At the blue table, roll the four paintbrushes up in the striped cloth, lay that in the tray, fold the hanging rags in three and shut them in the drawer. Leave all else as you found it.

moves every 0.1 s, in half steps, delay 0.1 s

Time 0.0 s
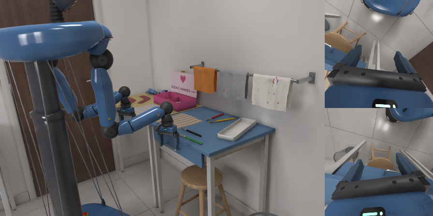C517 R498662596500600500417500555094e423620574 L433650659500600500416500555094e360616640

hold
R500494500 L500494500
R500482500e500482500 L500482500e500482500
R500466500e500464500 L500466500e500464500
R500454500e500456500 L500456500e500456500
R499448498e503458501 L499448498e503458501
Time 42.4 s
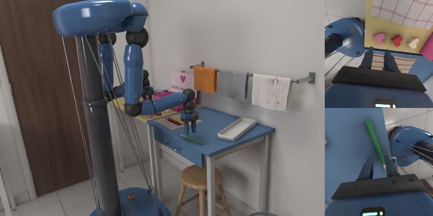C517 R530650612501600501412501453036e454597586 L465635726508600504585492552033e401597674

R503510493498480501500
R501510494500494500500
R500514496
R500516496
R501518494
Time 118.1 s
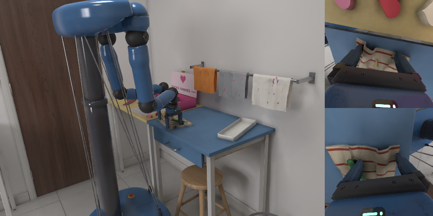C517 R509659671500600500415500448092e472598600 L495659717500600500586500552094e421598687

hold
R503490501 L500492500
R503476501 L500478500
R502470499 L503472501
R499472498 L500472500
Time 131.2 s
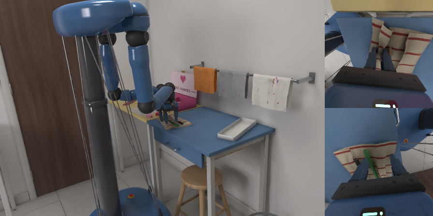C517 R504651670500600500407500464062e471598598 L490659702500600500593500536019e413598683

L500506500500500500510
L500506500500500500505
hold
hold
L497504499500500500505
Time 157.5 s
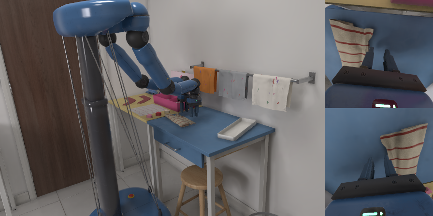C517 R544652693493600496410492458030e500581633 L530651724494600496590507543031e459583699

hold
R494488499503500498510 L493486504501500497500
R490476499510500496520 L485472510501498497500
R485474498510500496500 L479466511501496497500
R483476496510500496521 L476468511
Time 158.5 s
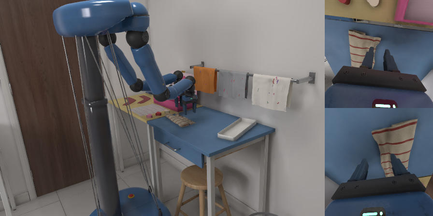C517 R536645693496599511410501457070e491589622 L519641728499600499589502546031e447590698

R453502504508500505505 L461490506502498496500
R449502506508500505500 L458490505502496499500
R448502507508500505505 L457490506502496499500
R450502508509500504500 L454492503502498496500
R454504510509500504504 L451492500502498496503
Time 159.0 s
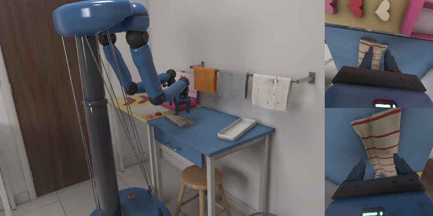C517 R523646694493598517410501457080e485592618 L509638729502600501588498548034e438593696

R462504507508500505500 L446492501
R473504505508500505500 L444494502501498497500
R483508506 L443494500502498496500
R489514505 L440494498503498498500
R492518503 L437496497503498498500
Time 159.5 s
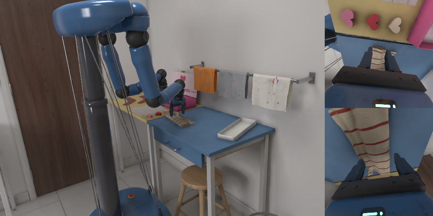C517 R515648696490597523409501457084e481594613 L492636729505600503586494550037e422597689

R494518502 L434498497502498496504
R496518500 L431498496501498497500
R498516501 L433498495501498497500
R500516500 L458500498
R500516500 L487500499
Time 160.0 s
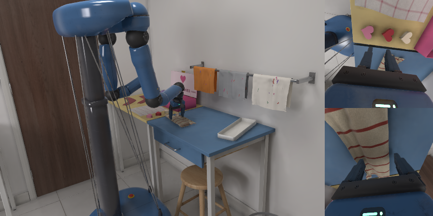C517 R514652696490597523410501457084e481594613 L476636728508600504585491551041e409598681

R501516502
R501516502
R500514500
R500512500
hold
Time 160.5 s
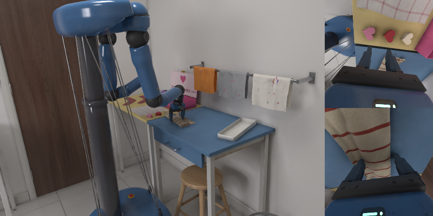C517 R514657697490597523409500457084e481594614 L475636728508600504585491551041e408598680

L500500500
hold
hold
R500500500500500500497
hold
hold
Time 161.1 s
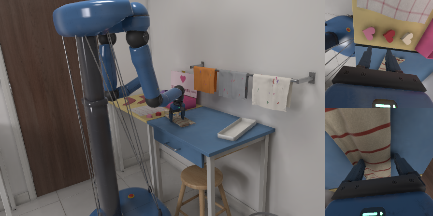C517 R514658697490597523409500457084e481594614 L475636728508600504585491551041e408598680

hold
R500500500500500500497
hold
R500500500500500500497
hold
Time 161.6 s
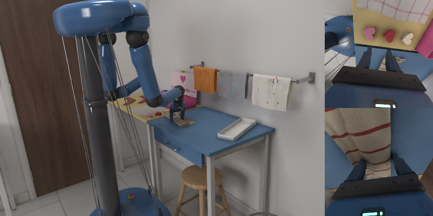C517 R514658697490597523409500457075e481594614 L475636728508600504585491551041e408598680

R499498498500500500497
hold
R500500500500500500497
hold
R500500500500500500497
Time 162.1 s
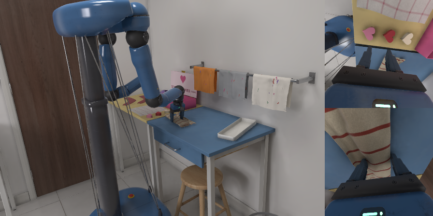C517 R514658697490597523410500457069e481594614 L475636728508600504585491551041e408598680

hold
R500500500500500500497
hold
R500498500500500500497
hold
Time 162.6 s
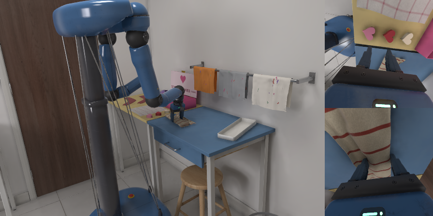C517 R514657697490597523410500457060e481594614 L475636728508600504585491551041e408598680

R500500500500500500497
hold
R500500500500500500497
hold
R499500498500500500497
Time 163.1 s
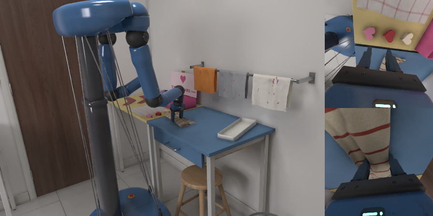C517 R514657697490597523410500457054e481594614 L475636728508600504585491551041e408598680

hold
R500500500500500500497
hold
R500500500500500500497
hold
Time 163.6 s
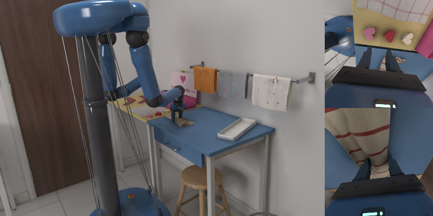C517 R514658697490597523410500457045e481594614 L475636728508600504585491551041e408598680

R500500500500500500497
hold
R500500500500500500497
hold
R500500500500500500497
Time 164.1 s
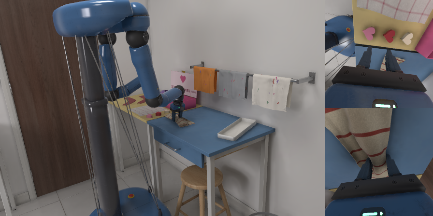C517 R514657697490597523410501457041e481594614 L475636728508600504585491551041e408598680

hold
R500500500500500500497
hold
R500500500500500500497
hold
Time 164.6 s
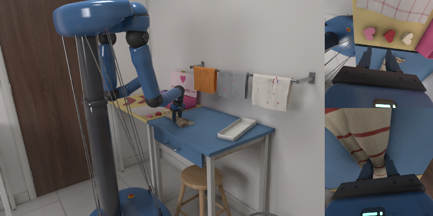C517 R514658697490597523410501457032e481594614 L475636728508600504585491551041e408598680

R500500500500500500497
hold
R499500498500500500497
hold
R500500500500500500497
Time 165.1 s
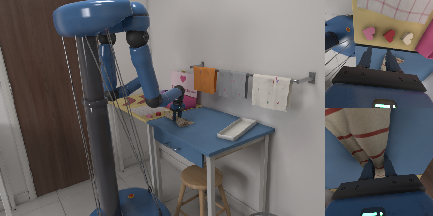C517 R514657696490597523410501457029e481594614 L475636728508600504585491551041e408598680

hold
R500500500500500500497
hold
hold
hold
R500486500
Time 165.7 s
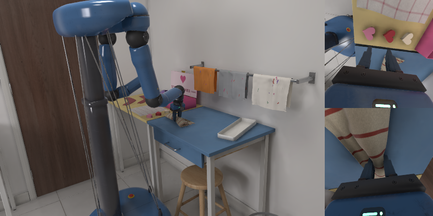C517 R514657697490597523409500457028e481594614 L475636728508600504585491551041e408598680

R502470499
R502464499500500500497
R502466499500500500497
R503470498
R504472500501500502500
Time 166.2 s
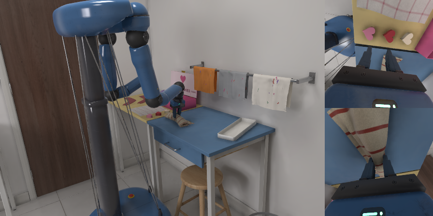C517 R514650696490597523410501457026e481594613 L475636728508600504585491551041e408598680

R504476500
R508480497500500500497
R512484493500510500500
R514490491500514500497
R508496495500508500500
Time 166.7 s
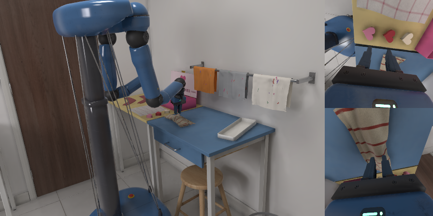C517 R517644695490597524408500462016e481594613 L475636728508600504585491551041e408598680

R503498498500502500497
R500500500
R500500500500500500497
hold
R500500500500500500497
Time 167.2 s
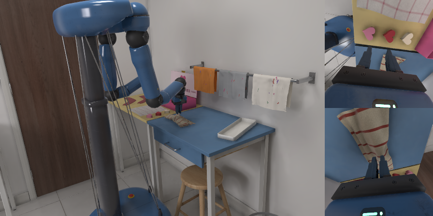C517 R518644695491597524407500464011e481594613 L475636728508600504585491551041e408598680

hold
R498498501500500500520
R495500503494498499500
R492500503490496495533
R492500503487496494500
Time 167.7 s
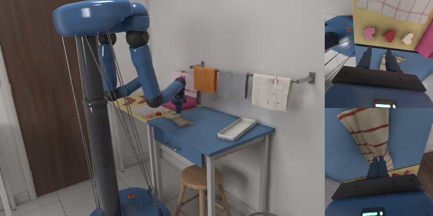C517 R517644695492597522407500463005e481594614 L475636728508600504585491551041e408598680

R493500504487498494539
R493500504488498496500
R492500503488496496522
R494500502487496494500
R497500502487496494512
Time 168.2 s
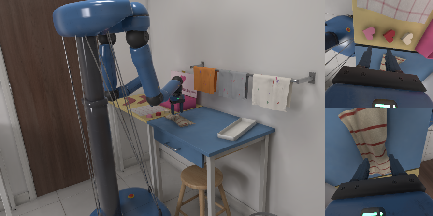C517 R515644696496599509408500460061e482592620 L475636728508600504585491551041e408598680

R498500501488496496500
R498500501488498496500
R497500499493498497500
hold
R500498500500500500500
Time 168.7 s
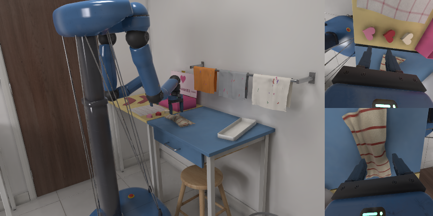C517 R515644696500600500410500457073e482591623 L475636728508600504585491551041e408598680

hold
R500500500
hold
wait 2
R500502500 L500498500
R500510500e500510500 Le504510502
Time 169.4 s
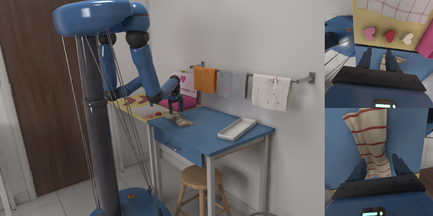C517 R515644696500600500410500457073e482591623 L475636728508600504585491551041e408598680

R500518500e500520500 L500498500e505522504
R500526500e500528500 Le508530505
R500530500e500532500 Le509532506
R500530500e500532500 Le510532508
R500526500e500528500 L500500500e509528506
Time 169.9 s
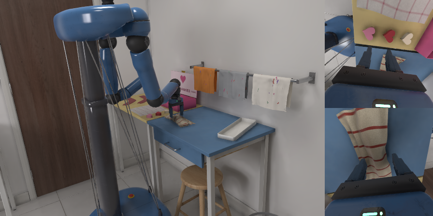C517 R515651696500600500410500457073e482597623 L475636728508600504585491551041e409604681

R500520500e500522500 Le508522505
R500510500e500512500
hold
hold
hold
hold
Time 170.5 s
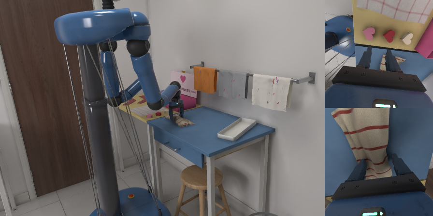C517 R515654696500600500410500457073e482601623 L475636728508600504585491551041e411609682

R499508498
R499518498
R500520500
R502518499
hold
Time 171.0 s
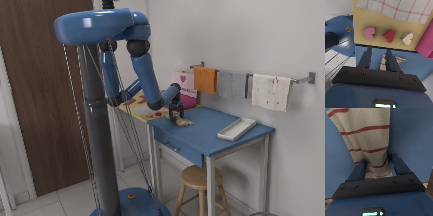C517 R515659696500600500410500457073e482601623 L475636728508600504585491551041e411609682

R500502500
hold
hold
R500500500500500500492
hold
hold
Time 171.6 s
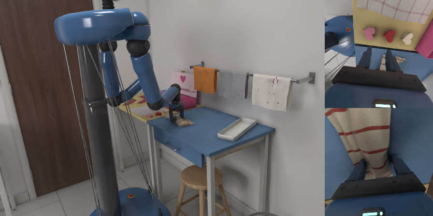C517 R515659696500600500410500457074e482602623 L475636728508600504585491551041e411609682

hold
R499500498500500500492
hold
R500500500500500500492
hold
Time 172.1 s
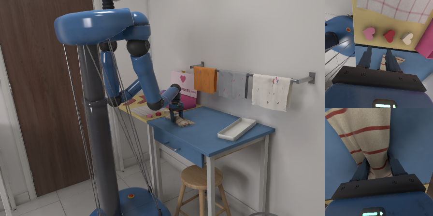C517 R515659696500600500410500457050e482602623 L475636728508600504585491551041e411609682

R500500500500500500492
hold
R500500500500500500492
hold
R496500498498500501492
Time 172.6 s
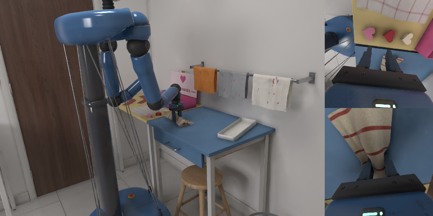C517 R515659696500600500410500457034e482602623 L475636728508600504585491551041e411609682

hold
R499502498500500500492
hold
R499504498500500500492
hold
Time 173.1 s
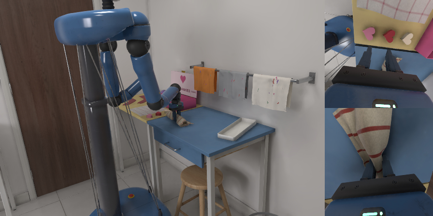C517 R515658696500600500410501457021e482601623 L475636728508600504585491551041e411609682

hold
hold
R499506498498500501492
hold
hold
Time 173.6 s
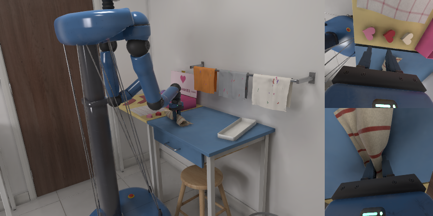C517 R515658696500600500410500457021e482601623 L475636728508600504585491551041e411609682

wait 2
R498502497
R498500497
R499500498
R499496498
R499494498
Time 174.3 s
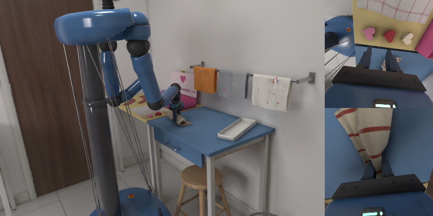C517 R515657696500600500409500458020e482601623 L475636728508600504585491551041e411609682

R497494499
R498492501
R500490500
R502488499
R502488499
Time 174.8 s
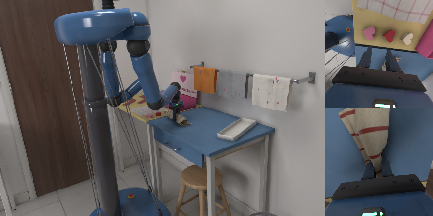C517 R515656696500600500410500457019e482601623 L475636728508600504585491551041e411609682

R500486500
R500486500
R500484500
R502482499
R502482499
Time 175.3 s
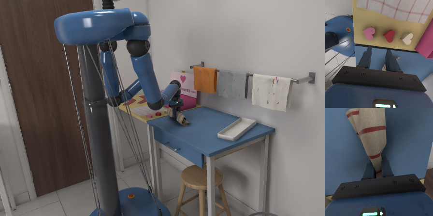C517 R515651696500600500410500457019e482601624 L475636728508600504585491551041e411609682

R502482499
R502480499
R502480499
R502480499
hold
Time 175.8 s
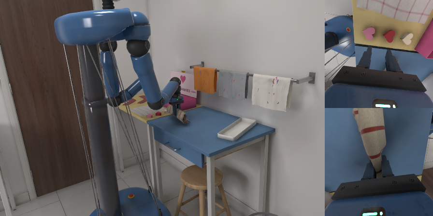C517 R515646696500600500410500457019e483601624 L475636728508600504585491551041e411609682

R500496500
hold
hold
hold
hold
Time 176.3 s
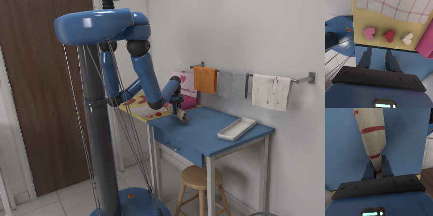C517 R516645696500600500410500457019e483601624 L475636728508600504585491551041e411609682

hold
hold
R517494489501508502500
R535488480501518502500
R540486477500520500500
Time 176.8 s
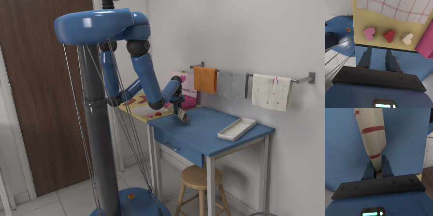C517 R519644694499600500407499464019e484601624 L475636728508600504585491551041e411609682

R541488474499520498500
R542488473500522500500
R542490473500522500500
R542490473500522500500
R544492472500522500500
